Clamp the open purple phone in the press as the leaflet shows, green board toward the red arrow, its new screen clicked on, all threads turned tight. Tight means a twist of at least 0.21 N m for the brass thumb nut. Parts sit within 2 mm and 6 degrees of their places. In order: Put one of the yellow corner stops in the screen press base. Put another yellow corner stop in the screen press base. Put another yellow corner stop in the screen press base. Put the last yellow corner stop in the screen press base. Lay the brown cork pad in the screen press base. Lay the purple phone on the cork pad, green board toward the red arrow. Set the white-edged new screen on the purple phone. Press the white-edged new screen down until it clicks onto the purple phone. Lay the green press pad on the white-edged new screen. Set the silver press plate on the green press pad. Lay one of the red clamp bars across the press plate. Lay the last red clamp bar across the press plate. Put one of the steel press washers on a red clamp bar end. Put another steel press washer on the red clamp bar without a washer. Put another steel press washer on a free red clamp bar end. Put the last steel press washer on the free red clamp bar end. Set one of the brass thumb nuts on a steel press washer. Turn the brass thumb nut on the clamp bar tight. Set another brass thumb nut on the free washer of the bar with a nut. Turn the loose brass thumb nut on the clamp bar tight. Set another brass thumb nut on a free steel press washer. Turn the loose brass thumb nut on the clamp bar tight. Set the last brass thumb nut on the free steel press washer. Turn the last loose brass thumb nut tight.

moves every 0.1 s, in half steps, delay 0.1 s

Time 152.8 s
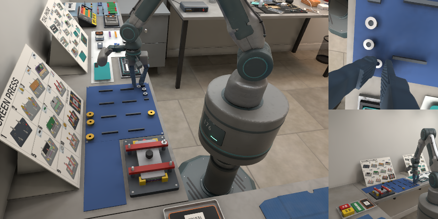C540 R476664484507600501401507492010e532527470

R504506498
hold
hold
R503498500
R504496498500498500500
R505496497500494500500
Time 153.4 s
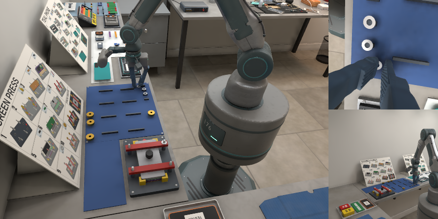C540 R476665484507600501400507493010e531527470

R507496498500488500500
R506498499500486500500
R506498499500486500500
R504498498500488500500
R504496498500490500500
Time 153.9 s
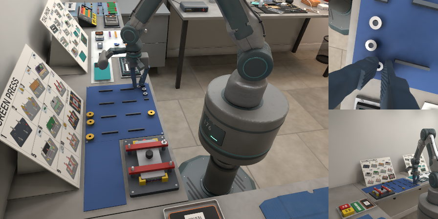C540 R477665484507600501402507483010e531527470

R506496499500494500500
hold
hold
R506496499502500491500
R506494499502500484500
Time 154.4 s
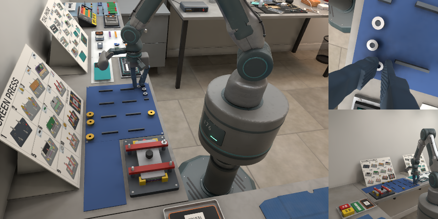C540 R477665484507600502403507479010e531527470

R506494499505500478500
R506494499506500477500
R506494499505500478500
R506494499505500481500
R507492501503500487500
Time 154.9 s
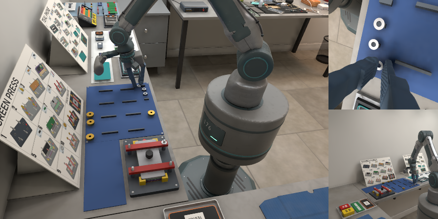C540 R477664484525597506406526479010e526531469

R508492499502500491500
hold
hold
hold
R500498500499500504500
R500498500499500507500
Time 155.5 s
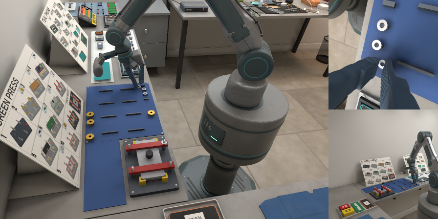C540 R478663484530595507407531480010e523533468

R503496500499500512500
R501494498498500516500
R501494498496500518500
R500494500495500519500
R500494500497500520500
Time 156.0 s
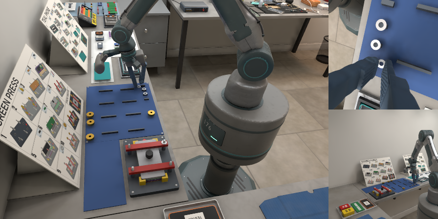C540 R477662484520598505404521479010e528529469

R500494500497500520500
R501494498495500519500
R501494498496500518500
R503496500497500513500
R501496498499500507500
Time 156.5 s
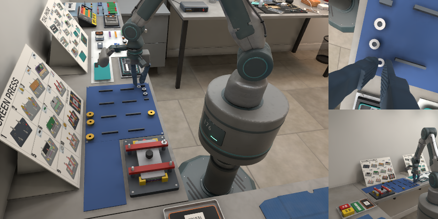C540 R477662484503600501402503478010e535524470

hold
hold
hold
R501492498499500502507
R498486499499500502514
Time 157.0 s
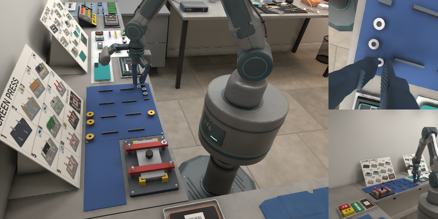C540 R477662484500600501402500478010e536524470

R498482499
R497482498
hold
hold
hold
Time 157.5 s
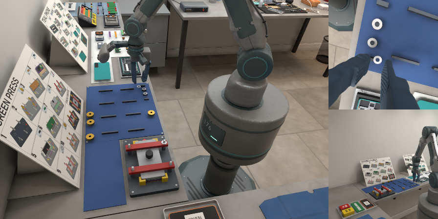C540 R476659483500600500402500478024e537523469

R503506500501494496493
R504514498502488494500
R502520497502486491500
R504522498502486491487
R504518498502490494500
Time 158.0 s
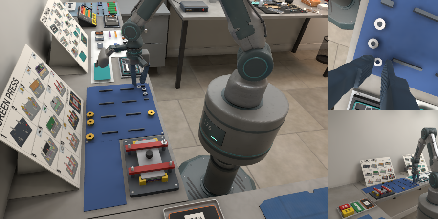C540 R476662483505600501404505471013e534525469

R503514500
R503506500
R503504500
R503502500
hold
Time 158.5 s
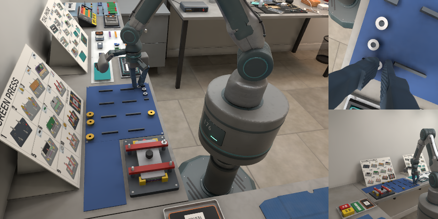C540 R476665483506600502406507468009e531527469

hold
R503498500
hold
R504496501500504500500
R506496502500508500500
R506496502500512500500
R504498501500514500500
R504498501500512500500
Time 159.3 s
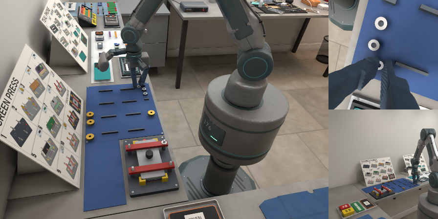C540 R477665483507600502404507474009e531527470

R504498501500508500500
hold
R503496500
hold
hold
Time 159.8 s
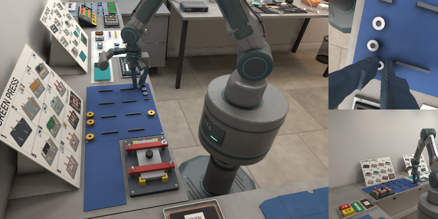C540 R477665484507600501403507479009e531527470

hold
R503496500502500494500
R504494501504500485500
R504494501505500478500
R506494499506500477500
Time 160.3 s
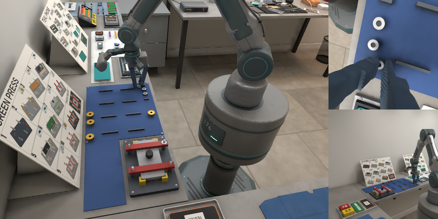C540 R477664484513599503403514479009e530528469

R506494499505500478500
R506494499504500482500
R506494499503500487500
R506492499501500493500
R506494499
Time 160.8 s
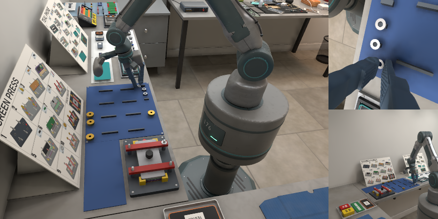C540 R477663484529595507407530480009e524533468

R506496499500500500500
hold
hold
hold
R506498499
R507496501
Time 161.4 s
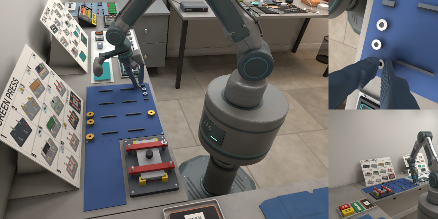C540 R478663484530595507407531480009e524533468

R510496500
R510496500
R512496501
R513496500499500502500
R513498500499500512500
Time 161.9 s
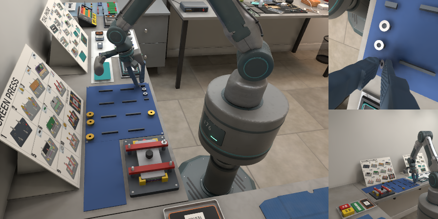C540 R479662484530595507407530480009e525532468

R512498501495500522500
R512498501496500528500
R507498501495500529500
R503498500495500526500
R501496498495500522500
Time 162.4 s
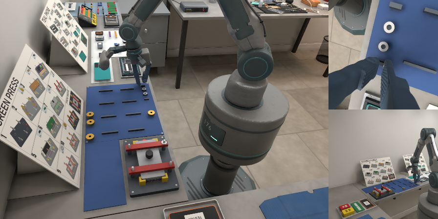C540 R481661485513599504403513479009e533525469

R498496499498500516500
R497496498499500512500
R496500499
R500504500
R503504500
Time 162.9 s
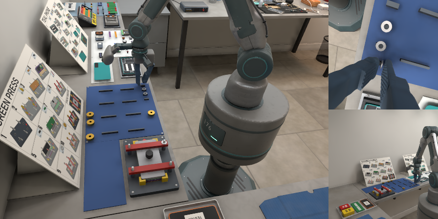C540 R480661484500600501402500479009e538522470

hold
R506498499
R509498502
R510498500
R510496500
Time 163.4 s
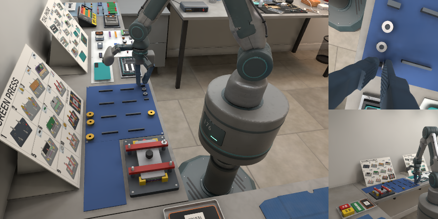C540 R481662484500600501402500479009e538523470

R507496501
R507496501
R506492499
R506488499
R503482500
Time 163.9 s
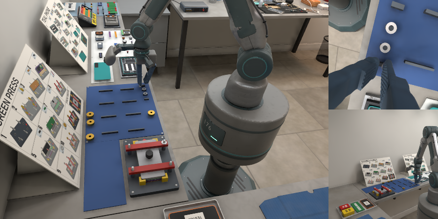C540 R482662485500600501402500479009e539522470

R503480500
hold
hold
hold
R500496500499490502500
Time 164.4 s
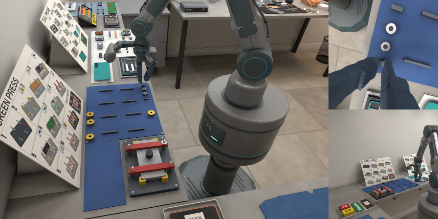C540 R482659485500600501402500479009e541521469

R500492500499474502500
R502492501500450503500
R503494500499426504504
R501496498496408505500
R500496500496398505500
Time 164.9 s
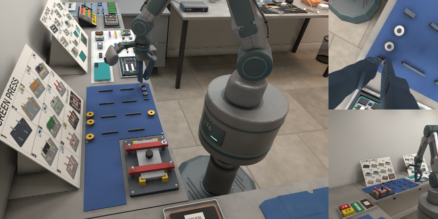C540 R482658485498600500414498448009e542520470

R499498502496394502500
R502498501496394502504
R502500501496394502500
R503498500494394501500
R503498500496394499500
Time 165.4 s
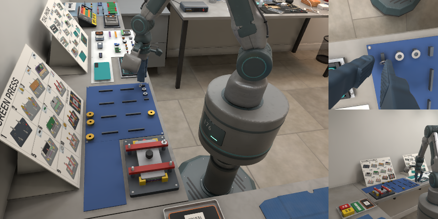C540 R481658485499600494490494401017e541521472

R503498500496394499503
R503498500495394496500
R502498501495394496500
R503500502498394496500
R503498502498394496503
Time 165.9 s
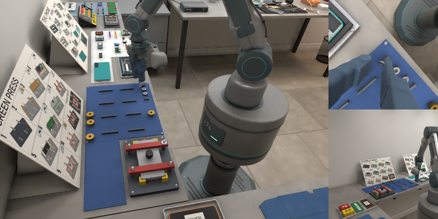C540 R482658485508599492575489434020e538523473

R503498502499394494500
R502498504501394496500
R502500504501394496500
R502498504502396497500
R501498506502396497500
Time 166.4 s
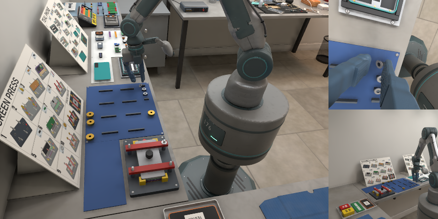C540 R482658486515599503596485523023e535524470

R499496504505396497500
R499498504505400497500
R499498502504410498506
R500498503503432500500
R500496500502456501500
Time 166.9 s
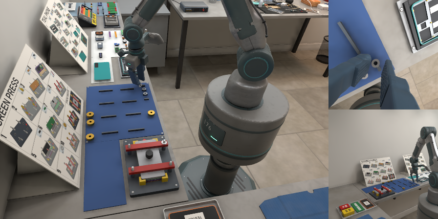C540 R481659488509598517542480589026e536523466

R503498500502480501500
R502498501502494501500
R503498500
hold
hold
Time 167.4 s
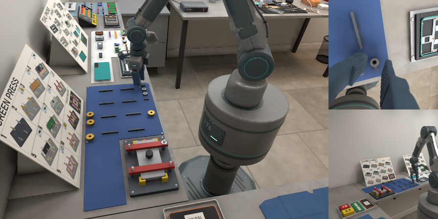C540 R481659488505598520523479595029e537522465

hold
R503498500500518500500
R502498497500540500500
R504498495500560500500
R503498492500570500500
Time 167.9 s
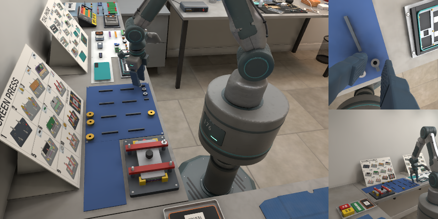C540 R481659488508598519540479589029e537523466

R506500492500576500500
R503500492500576500497
R503500492498576499500
R503498492498576499500
R505500491498578499500
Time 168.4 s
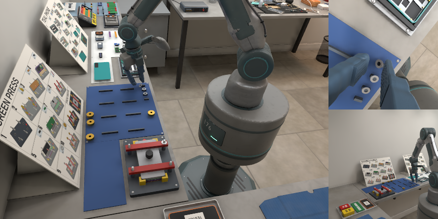C540 R481659486518598509587479545026e533525467

R502500491500578500500
R502500491500576500500
R502498491499576502500
R502498491499576502500
R502498491500576500500
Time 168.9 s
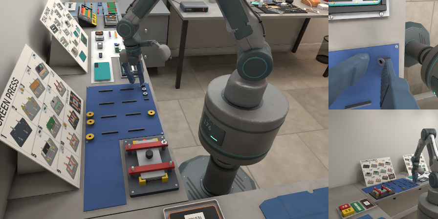C540 R481660484520598495596480479026e532527471

R501498493500576500500
R501498493500576500500
R501500493499576502500
R501502493499570502495
R501506496499550502500
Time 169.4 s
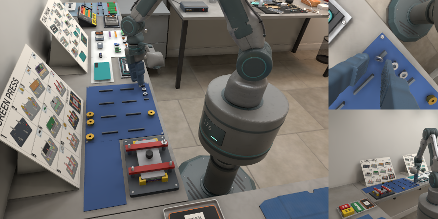C540 R481660482512598484561480423026e534526474

R501510496500526500500
R501514498500510500500
R503514500
R503512500
R503510500
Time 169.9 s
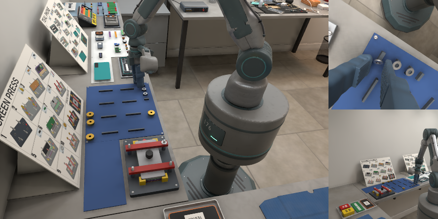C540 R481664481509598482545480413021e533527475

R503506500
R502504501
hold
hold
hold
